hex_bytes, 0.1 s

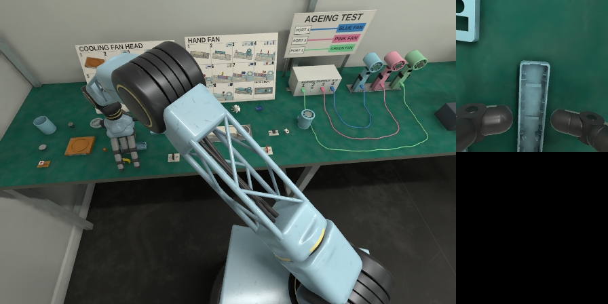R -407 765 548, 1 100 -1, 17 -1 -98, 36, tips 0 -31 158, 30 125 156, 0 28 160, -30 125 156. Camera 797, 0 83 55, 100 0 0

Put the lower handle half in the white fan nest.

7FD804838800800800C43800800800800800800800800800800800800
